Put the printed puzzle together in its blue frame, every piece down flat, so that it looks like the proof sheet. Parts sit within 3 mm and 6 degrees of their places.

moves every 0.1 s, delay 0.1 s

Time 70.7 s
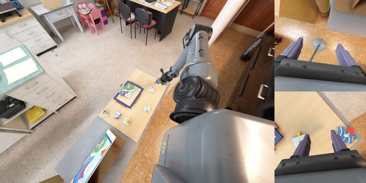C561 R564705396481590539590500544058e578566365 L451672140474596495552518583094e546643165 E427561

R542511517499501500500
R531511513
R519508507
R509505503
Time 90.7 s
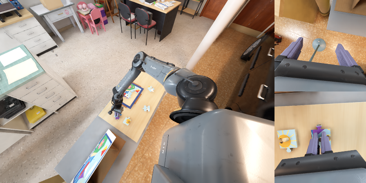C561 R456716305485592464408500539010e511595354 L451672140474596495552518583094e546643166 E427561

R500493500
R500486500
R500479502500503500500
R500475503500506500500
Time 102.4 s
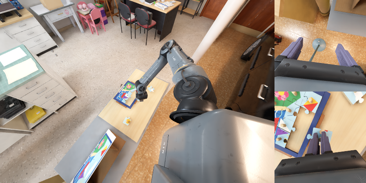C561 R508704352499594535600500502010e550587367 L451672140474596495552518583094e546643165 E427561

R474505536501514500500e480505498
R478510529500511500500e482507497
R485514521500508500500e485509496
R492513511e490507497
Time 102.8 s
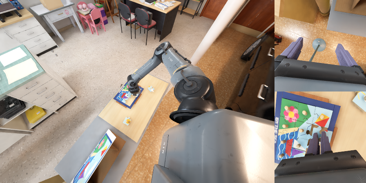C561 R499708365506593535599499485010e542590366 L451672140474596495552518583094e546643165 E427561

R497510504500501501500
R499505501
R500502500500500500500
R500500500
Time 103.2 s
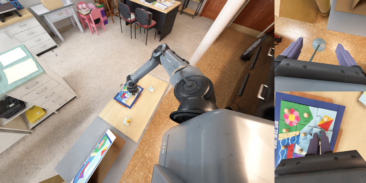C561 R498711366506593535599500484010e541591365 L451672140474596495552518583094e546643165 E427561

hold
hold
R500503500
R500506500500501500500
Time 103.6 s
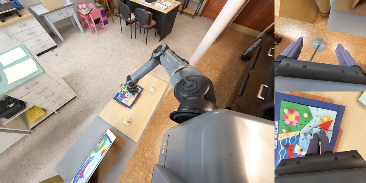C561 R498711366506593535599500484010e541592365 L451672140474596495552518583094e546643165 E427561

R500506499
R500505499
R500506500
R501508500
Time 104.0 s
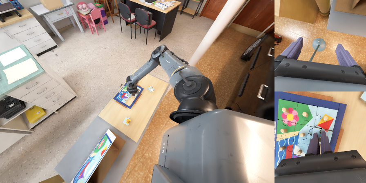C561 R497713366506593535599500483010e540593365 L451672140474596495552518583094e546643165 E427561

hold
R502505501
hold
hold
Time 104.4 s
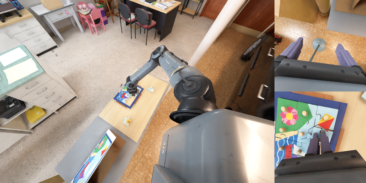C561 R497714366506593535599500483010e540594364 L451672140474596495552518584094e546643165 E427561

hold
hold
R501502499500500500511
hold
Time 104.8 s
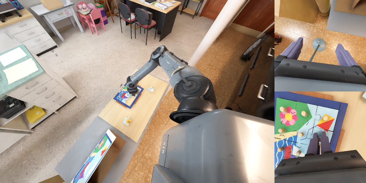C561 R497715366506594535599500483010e540594364 L451672140474596495552518583094e546643165 E427561

hold
R501501499
hold
hold
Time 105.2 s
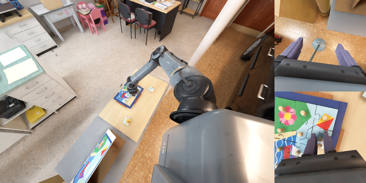C561 R498715366506594535599500483021e540594364 L451672140474596495552518583094e546643165 E427561

R500499501501500500537
R499492500
R499484499500500499500
R504478502499502499500
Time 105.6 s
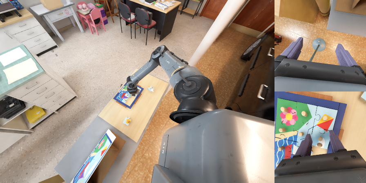C561 R498711366506593536599500483058e541592365 L451672140474596495552518583094e546643165 E427561

R512477504500504500500
R525482509501508500500
R536488512501512500500
R543494515501515499500
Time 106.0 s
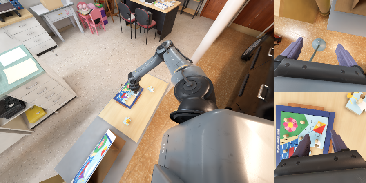C561 R508703369510593535596500471058e549586367 L451672140474596495552518583094e546643165 E427561

R546499516501515499500
R546502516500515500500
R547504516500516500500
R545508515501515499500
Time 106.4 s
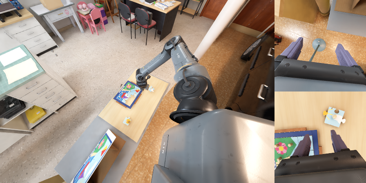C561 R528704377519593532586500449058e559580368 L451672140474596495552518583094e546643165 E427561

R541511513501513499500
R531511510501510500500
R520508507500507500500
R509505503
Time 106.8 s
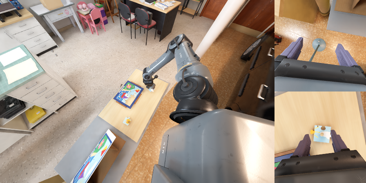C561 R542708381525592530577500436058e563579368 L451672140474596495552518583094e546643165 E427561

hold
R500500500
hold
R500501501500500500466
R500508501
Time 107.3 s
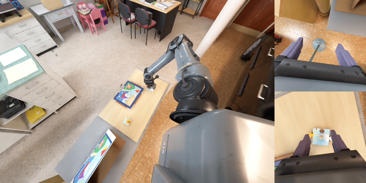C561 R543709381525592529577499436058e563580368 L451672140474596495552518583094e546643165 E427561

R500516502501500500500
R500516501
R500512500
R501506501
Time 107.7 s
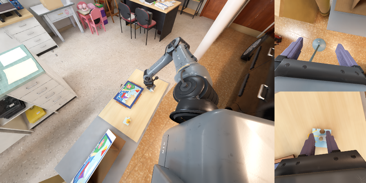C561 R543715382525592530577500436024e560584367 L451672140474596495552518583094e546643165 E427561

R500502500
hold
R500500500500500500476
hold
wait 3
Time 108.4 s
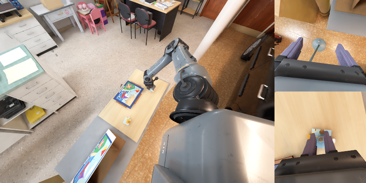C561 R543716382525592530577500436017e560584367 L451672140474596495552518583094e546643165 E427561

hold
hold
hold
R500499500
R500494500
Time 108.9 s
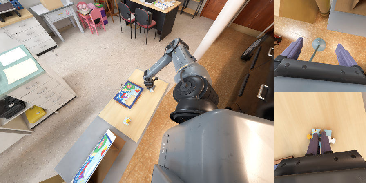C561 R543715382525592530577500436010e560584367 L451672140474596495552518583094e546643165 E427561

R499487500
R497480499500498500500
R495475498500495500500
R491479496500490500500
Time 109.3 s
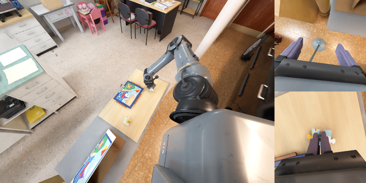C561 R541707381524592531579500439010e564579368 L451672140474596495552518583094e546643165 E427561

R487487494500486500500
R483494491500483500500
R481498491500482500500
R481500491500482500500
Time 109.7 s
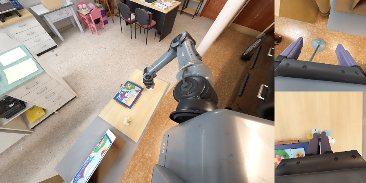C561 R535704378516592536592500460010e565577368 L451672140474596495552518583094e546643165 E427561

R482500491500481500500
R482500490500481500500
R482500491500482500500
R481500491500482500500
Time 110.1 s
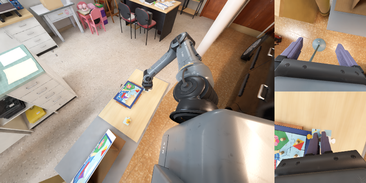C561 R527703374505592539599500487010e565577368 L451672140474596495552518583094e546643165 E427561

R481500491500481500500
R482500490500481500500
R482500490500482500500
R481500490500482500500
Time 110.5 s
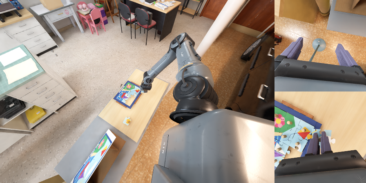C561 R518704370494592539599499516010e564578368 L451672140474596495552518583094e546643165 E427561

R481500490499481501500
R482500490499481501500
R483500491500482500500
R482500490500482500500e495500501
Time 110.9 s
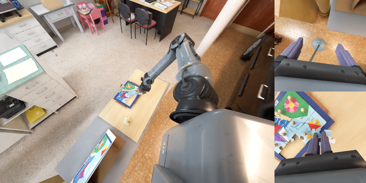C561 R510704366483592535590500543010e564578368 L451672140474596495552518583094e546643165 E427561

R481500490500481500500
R481499490500481500500
R482500490500482500500
R481500489500482501500
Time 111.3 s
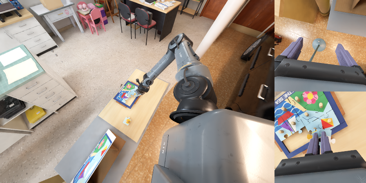C561 R502704361474592529575500567010e562579368 L451672140474596495552518583094e546643165 E427561

R482500490500481500500
R483500490500481500500
R482500490500482500500
R482502489500482500500
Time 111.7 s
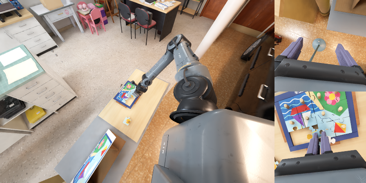C561 R494704357467592521553500585010e560580368 L451672140474596495552518583094e546643165 E427561

R483505489500482500500
R486510491500485500500
R490514493499489500500
R495513496500494500500
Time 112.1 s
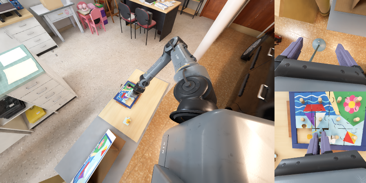C561 R488708353463592512532500595010e556584368 L451672140474596495552518583094e546643165 E427561

R498510499
R500506500500500500500
hold
hold
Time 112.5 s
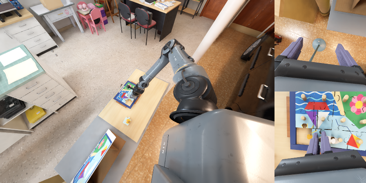C561 R487711352463592512531500595010e555586367 L451672140474596495552518583094e546643165 E427561

R500503500
R499506501
R499506500
R500505500
R501506501
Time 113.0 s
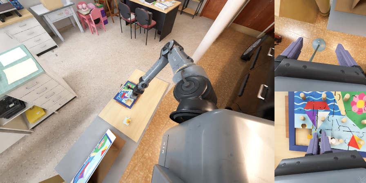C561 R487713352463592512531500595010e554587367 L451672140474596495552518583094e546643165 E427561

R501508501
hold
R499505501
hold
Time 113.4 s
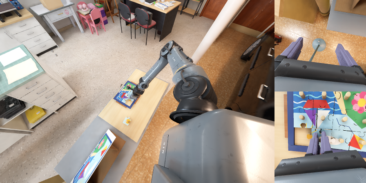C561 R487714352463592512531500595010e553588367 L451672140474596495552518583094e546643165 E427561

hold
R499501501
R500496501
R499492501
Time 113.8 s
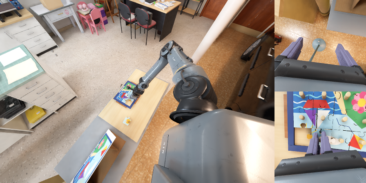C561 R487713352463592512531500595010e554587367 L451672140474596495552518583094e546643165 E427561

R500491500
R500494500
hold
hold
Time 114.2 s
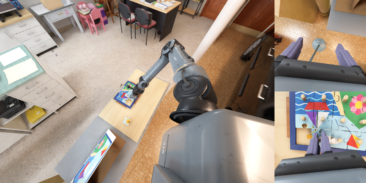C561 R487710352463592512531500595010e555586367 L451672140474596495552518583094e546643165 E427561

hold
R500501500498500496500
R500501500497500492500
R499501501497500491500
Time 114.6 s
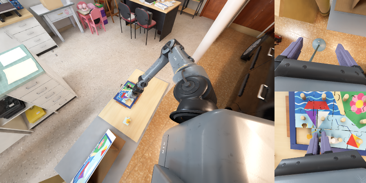C561 R487711352468594510531500595010e553586367 L451672140474596495552518583094e546643165 E427561

R500501500497500491500
R500500500498501494500
hold
hold
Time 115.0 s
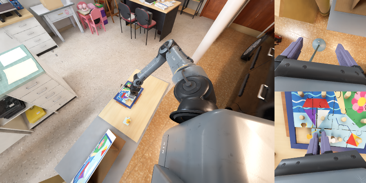C561 R487711352476597507532501595010e550586367 L451672140474596495552518583094e546643165 E427561

hold
R500504501500499500500
R500507500
R500506500e495500500
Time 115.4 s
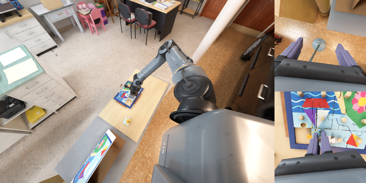C561 R487712353477597507531501595010e550587367 L451672140474596495552518583094e546643165 E427561

R500503500
hold
R501501500
hold
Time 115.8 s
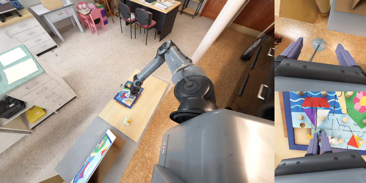C561 R487713353476597507531501595010e548587367 L451672140474596495552518583094e546643165 E427561

hold
R499500500
R499500499
R500500499
R501500500
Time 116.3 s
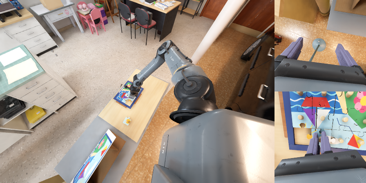C561 R487713352476597507531501595010e548587367 L451672140474596495552518583094e546643165 E427561

hold
R500501501
R500502501
R500503500
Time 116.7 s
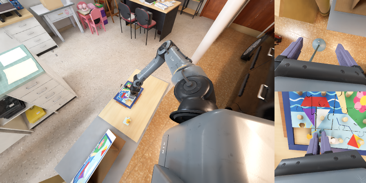C561 R487714353476597507531501595010e548588367 L451672140474596495552518583094e546643165 E427561

R500504499
R500504499
R500503500
hold
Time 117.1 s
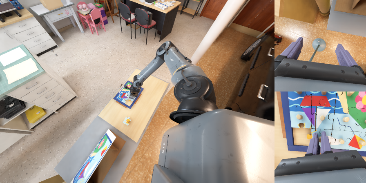C561 R487715353477597507531501595010e548588367 L451672140474596495552518583094e546643165 E427561

hold
R500501500500500500511
hold
hold
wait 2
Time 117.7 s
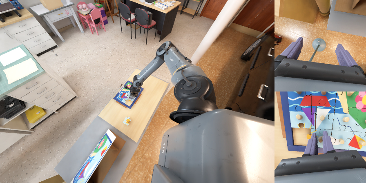C561 R487715353477597507531501595021e547588367 L451672140474596495552518583094e546643165 E427561

hold
R500497500500500500537
R500491500
R499483497501501500500
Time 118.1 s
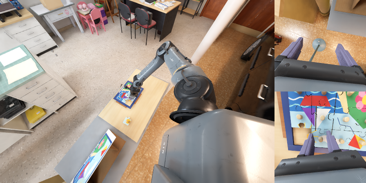C561 R487714352477597507531501595050e548587367 L451672140474596495552518583094e546643165 E427561

R498478491501503500500
R496479480501507501500
R495485468501511502500
R493492457501514503500
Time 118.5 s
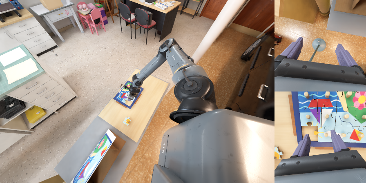C561 R486705344476596511540500591058e549586367 L451672140474596495552518584094e546643165 E427561

R492497453501516503500
R491499452501516503500
R491500452502516502500e465526487
R491501451502516502500e460531481
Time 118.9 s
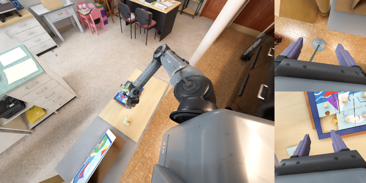C561 R482704323476595519561500579058e538595364 L451672140474596495552518583094e546643165 E427561

R491503451502516502500e459537474
R493507453502516502500
R492511455502516502500
R494512463502513501500
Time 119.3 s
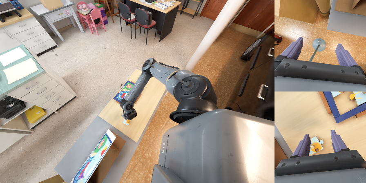C561 R478707303478594527578501562058e522612350 L451672140474596495552518583094e546643165 E427561

R496510475502509501500
R499506487501505500500
R500503496
hold
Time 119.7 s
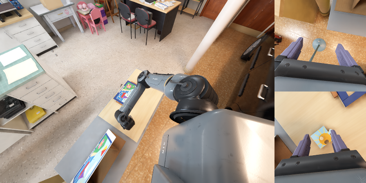C561 R477710295480593530583500555058e518620341 L451671140474596495552518583094e546643165 E427561

hold
hold
R501507500500500500466
R503513500
R503514501
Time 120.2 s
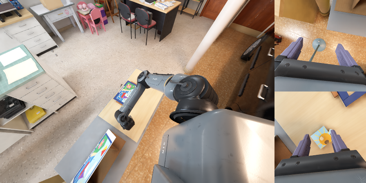C561 R478712295480593530583500555058e518620341 L451672140474596495552518583094e546643165 E427561

R501511501
R499505500
hold
R500500500
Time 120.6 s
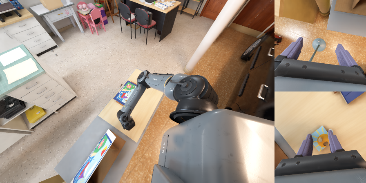C561 R478716295480593530583500555030e518620341 L451672140474596495552518583094e546643165 E427561

R500500500500500500476
hold
hold
hold
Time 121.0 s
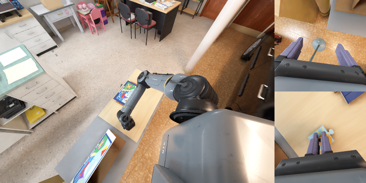C561 R478716295480593530583500555010e518620341 L451672140474596495552518583094e546643165 E427561

R500497500
R500490500
R500483502500499500500
R500476504500497500500
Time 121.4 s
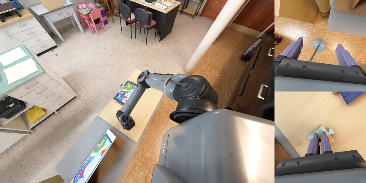C561 R478711296480593530583500556010e519620342 L451672140474596495552518583094e546643165 E427561

R500477508501492500500
R500484513501487500500
R500491517500484500500
R500496518500483500500
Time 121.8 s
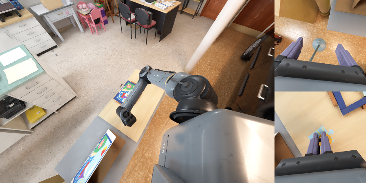C561 R478704301475593527572500569010e522612350 L451672140474596495552518583094e546643165 E427561

R500499518500482500500
R500500517499481500500
R500499518499481500500
R500499519499481500500
